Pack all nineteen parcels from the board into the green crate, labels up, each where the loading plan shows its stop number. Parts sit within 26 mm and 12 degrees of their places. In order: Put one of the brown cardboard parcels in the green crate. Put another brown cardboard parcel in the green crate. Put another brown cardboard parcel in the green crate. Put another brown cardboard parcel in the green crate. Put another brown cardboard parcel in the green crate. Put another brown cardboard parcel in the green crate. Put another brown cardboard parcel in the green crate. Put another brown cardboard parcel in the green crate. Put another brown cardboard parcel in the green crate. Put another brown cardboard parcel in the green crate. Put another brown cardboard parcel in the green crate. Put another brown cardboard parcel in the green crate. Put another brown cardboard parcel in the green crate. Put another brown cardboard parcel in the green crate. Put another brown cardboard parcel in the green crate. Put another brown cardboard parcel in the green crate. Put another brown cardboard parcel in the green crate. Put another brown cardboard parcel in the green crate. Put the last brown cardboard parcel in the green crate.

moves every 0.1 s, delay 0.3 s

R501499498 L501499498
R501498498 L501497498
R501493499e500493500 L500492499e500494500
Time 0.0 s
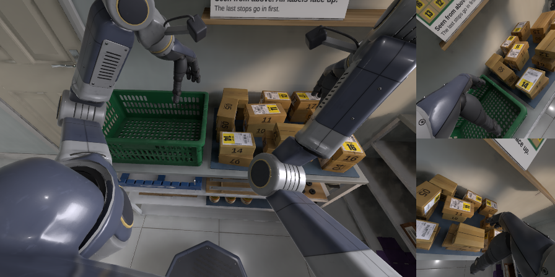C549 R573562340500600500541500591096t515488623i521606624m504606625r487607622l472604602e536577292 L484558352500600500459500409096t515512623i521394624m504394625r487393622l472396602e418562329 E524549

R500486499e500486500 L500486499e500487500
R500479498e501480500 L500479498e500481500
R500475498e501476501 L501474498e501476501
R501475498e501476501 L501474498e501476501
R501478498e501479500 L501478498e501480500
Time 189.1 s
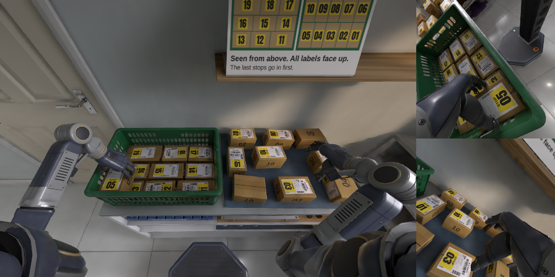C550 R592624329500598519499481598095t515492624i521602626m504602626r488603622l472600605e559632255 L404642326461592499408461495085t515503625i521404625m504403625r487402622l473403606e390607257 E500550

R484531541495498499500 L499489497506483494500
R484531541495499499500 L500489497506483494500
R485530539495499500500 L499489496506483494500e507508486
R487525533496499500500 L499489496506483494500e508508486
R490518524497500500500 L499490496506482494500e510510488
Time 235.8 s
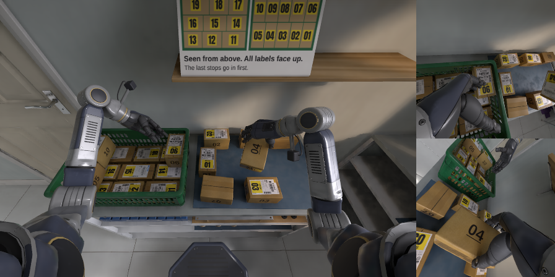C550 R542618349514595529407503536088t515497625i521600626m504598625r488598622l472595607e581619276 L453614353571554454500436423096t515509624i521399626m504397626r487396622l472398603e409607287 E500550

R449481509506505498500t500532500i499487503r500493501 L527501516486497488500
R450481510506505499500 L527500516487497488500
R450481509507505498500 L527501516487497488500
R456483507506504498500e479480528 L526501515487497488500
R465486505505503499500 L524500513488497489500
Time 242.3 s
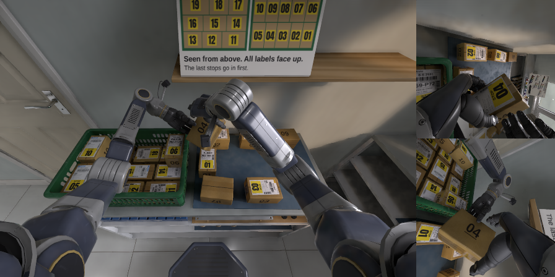C550 R499593352525587543415499552096t515485622i521608623m504609624r488609620l472606601e562602304 L485612363580507440469419450075t515495625i521405626m504405625r487404622l472407608e426600302 E500550

R554515485498515508500 L476494490514513499500t496478498i501512502
R552514484499515509500i500499500 L475496490514512499500
R551514484499514509500 L474496489514512499500
R551513484499514508500e509524456 L473495489514512500500t500477498m500511500r500504500
R552513484499514508500 L474495489514512500500e485493498
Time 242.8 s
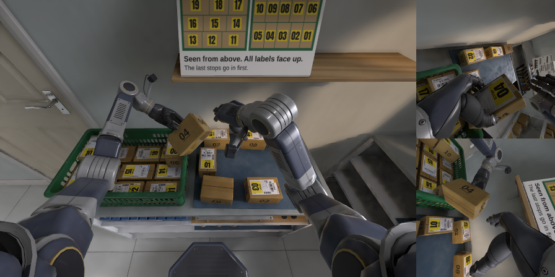C550 R523597343520591536430487571096t515485622i521608623m504609624r488609620l472606601e572616286 L470609358564525427455435439075t515494625i521404626m504404625r487404622l472407608e420597302 E500550

R552513484499514508500 L474495489514512500500e480490496
R551514484499514508500 L474495489514513500500e478487495
R551514483499514508500 L474495489514513499500t502476498i501510501e478487493
R551514483498514508500 L474495489514512499500e477487492
R552513484498514508500 L474495489514512500500e476485490
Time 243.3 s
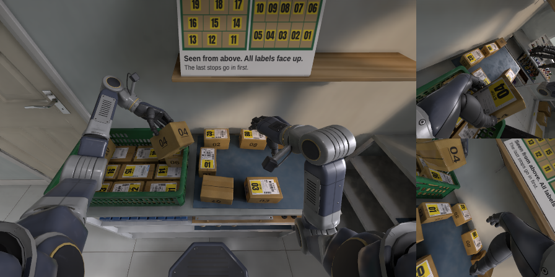C550 R551604335513594531454479586096t515486622i521607623m504609624r488609620l472606601e572628261 L454608352547545424441452435075t514494625i521404627m503405625r487404622l472407608e411593300 E500550

R552513484499514509500 L475495489514512500500e477485490
R551513484499514509500 L475495489514512500500e478485488
R549513484499514508500 L474495488514512500500e478484487
R542511486499512506500 L474495488514512500500e478483486
R531509489499509505500 L474496488513512499500e479482485
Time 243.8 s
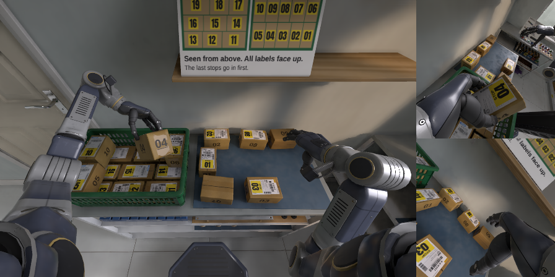C550 R579611326504596526482475595096t515485622i521607623m504609624r488609620l472606601e565632250 L440607347529565430426469440075t515494625i521405626m504405625r487404622l472407608e398586294 E500550

R517504494 L474495488513512499500e480481484
L474495488514512500500e482484483
L473496488514512500500e484486482
L473496488514512500500e485486481
L474495487514512500500e486487481
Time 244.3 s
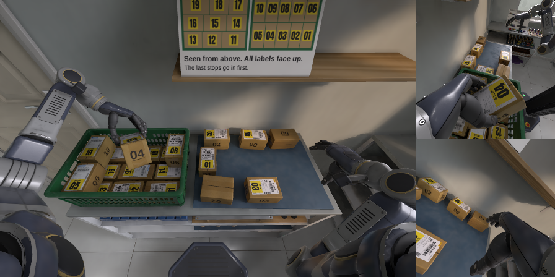C550 R595616321499597525500475597096t515485622i521607623m504609624r488609620l472606601e565632249 L425606342515582444413484453075t515494625i521405626m504405625r487404622l472407608e386577285 E500550

L474495487514512500500e487488480
L474496487514512500500e489491481
L474497488514512500500e491495480
L474500487514512500500e491494480
L474503487513512500500e492494480
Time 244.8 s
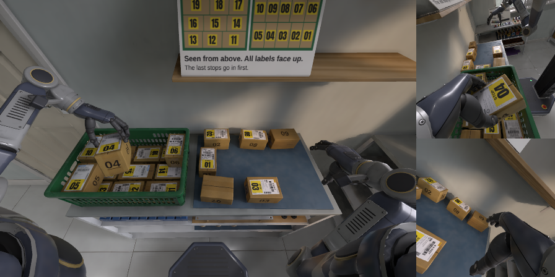C550 R595616321500597524500476597096t515485622i521607623m504609624r488609620l472606601e565632249 L409604336505594466404494471075t515495625i521405626m504405625r487405622l472407608e379571273 E500550

L473511487513512500500e495504480
R501500499 L475522488513511500500e497513480
L481536491510509500500e500518484
L488546494507506500500e503523489
L495551497e506525494
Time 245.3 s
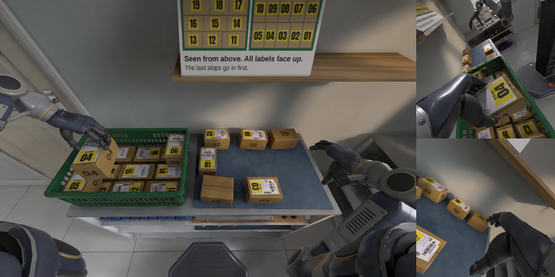C550 R595616322500597524500476597096t515485622i521607623m504609624r488609620l472606601e565632249 L394609331500600491400500492075t516495625i521405626m504405625r487405622l472407608e375573262 E500550

L500550498e507523498
L502541499e507518501
L501530499e506514502
L501516499e503506501
hold
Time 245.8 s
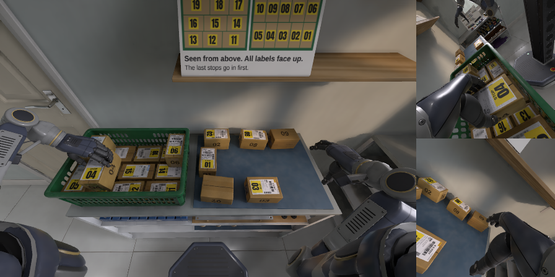C550 R595616322500597524500476597096t515485622i521607623m504609624r488609620l472606601e565632249 L390634329500600499400500500075t516495625i521405626m504405625r487405622l472407608e378584259 E500550

hold
hold
hold
hold
L502498499
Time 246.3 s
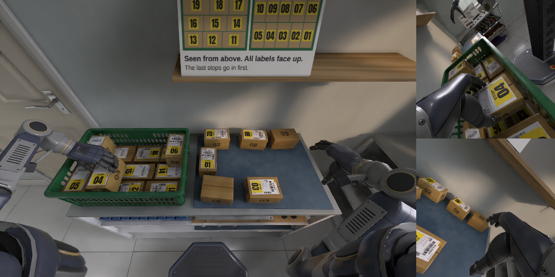C550 R595616322500597524500476597096t515485622i521607623m504609624r488609620l472606601e565632249 L390641329500600500400500500075t516495625i521405626m504405625r487405622l472407608e378586259 E500550

L502497499
hold
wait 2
L501503497496501500500
L501508495493501500500
L501513496494501500500
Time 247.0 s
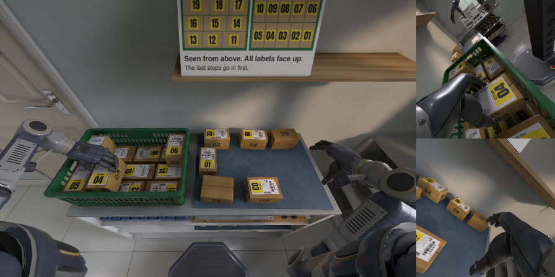C550 R595616322500597524500476597096t515485622i521607623m504609624r488609620l472606601e565632249 L390640329500600500400500500075t516495625i521405626m504405625r487405622l472407608e378586259 E500550

L501516497
L501514498499500500500
L500509499
hold
L500502499
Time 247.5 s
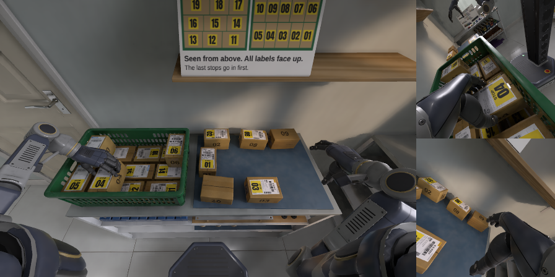C550 R595616322500597524500476597096t515485622i521607623m504609624r488609620l472606601e565632249 L390648328500600491400501501075t516495625i521405626m504405625r487405622l472407608e380588263 E500550

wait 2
L500499499
hold
Lt499476498m501510500r499504500
hold
L501499499
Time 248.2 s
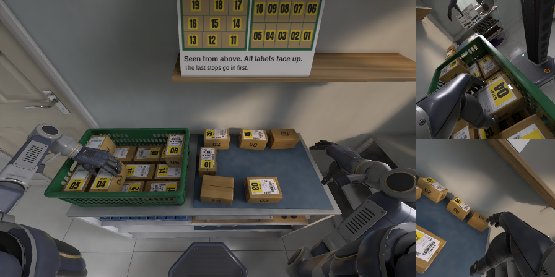C550 R595616322500597524500476597096t515485622i521607623m504609624r488609620l472606601e565632249 L390648328500600491400500501075t516494625i521404626m504405625r487405622l472407608e380588263 E500550

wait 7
Lt498481499i500507501m500508500
Lt499493500i500503500m500503500r500501500
Lt500501500i500499500m500499500r500499500
Lt500502500i500498500m500498500r500498500l500498499
Lt500503500i500499501m500497500r500496500l500497499
Lt500503500i500497500m500496500r500496500l500496498
Lm500497500r500498500
Lm500501500
L501500499500500501500t500505500i500499500m500501500l499494498
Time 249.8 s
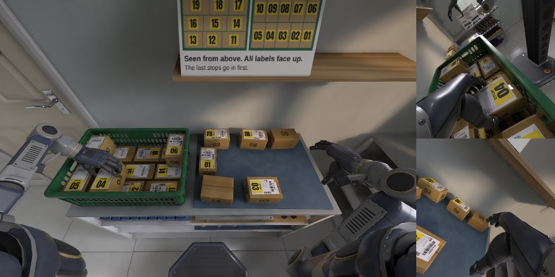C550 R595616322500597524500476597096t515485622i521607623m504609624r488609620l472606601e565632249 L390648328500600491400500501081t516498625i521402626m504402625r487402621l473406608e380588263 E500550

L502500497501500505500t499505500i500501500
L504501496503500511500r501500500
L506501495503500515500i500499499
L506500495503500517500i500497498
L506498496503500517500i500496497
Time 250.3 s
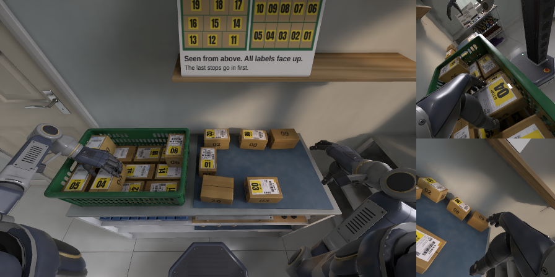C550 R595616322500597524500476597096t515485622i521607623m504609624r488609620l472606601e565632249 L391648327495600492400495501088t515504625i521401626m504401625r487400621l472401605e380588260 E500550

L507498496503500517500e495492492
L507498495503500516500i500500499
L506498496503501514500t500498500i500503500m500503500r500504500l500496498
L504498497502501509500t500496500i500509501m500505500r500506500l500503501
Li500506501
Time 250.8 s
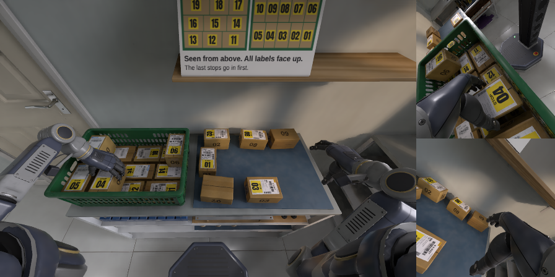C550 R595616322500597524500476597096t515485622i521607623m504609624r488609620l472606601e565632249 L393648326464593498407464500089t515505625i521400624m504401625r488400621l472401605e377585255 E500550

L501500499t500497500i500505500m500505500r500505500
Lt500501500i500501500m500500499r500501500l500502501
L495500499t500496500i500503500m500501500l500502501
L488500499t499500500i500499500
L484500499t500495500i500503500m500502500r500506500l501507503
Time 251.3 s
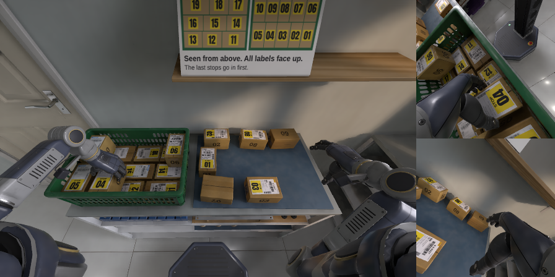C550 R595616322500597524500476597096t515485622i521607623m504609624r488609620l472606601e565632249 L394647325454589500411454499078t515500625i521408626m504407625r488407621l472404606e377585254 E500550

L484501499t500500499i500499500m500501500r499500500l501503501
L489501499r500499500l501500500
L496500499t500502500m500499500r500496500l500497499
Lr500498500
hold
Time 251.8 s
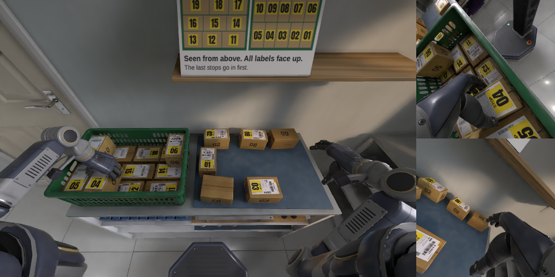C550 R595616322500597524500476597096t515485622i521607623m504609624r488609620l472606601e565632249 L387648325455589500411455500075t515498624i521408625m504408625r487409621l473409608e377584254 E500550

R500500500t500503501i500498501m500496501r500497501l500496502 L500498499
R498504509t500505502i500496502m500495501r500495501 L502490499r500501500
R495509521498500500500m500495501l500497502 L505480499500499500500m500502501e497490503
R493514534497500500500i500497501m500497500r500496501 L507475499500496499500m500501500e496488501
R492518544496499500500t500502501i500498501 L509475499502494498500e497492498
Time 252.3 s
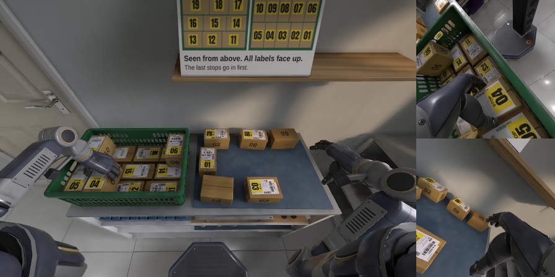C550 R595616322500597524500476597096t515487622i521607624m504607625r488608621l472603603e565632249 L387647325455589500411455500078t515499625i521406625m504406625r487406621l473406607e376584253 E500550

R490520549496499500500t500504501i500496501m500498500 L507481499504490496500e499499493
R490520550496499500500t500501500i500499500m500499500 L506487498505486495500e500504487
R489520549497499500500 L505490498506484494500e501507485
R489519549497500499500m500501500 L504491498506484494500e502508484
R490519549496500499500 L504491497506484494500e503509483
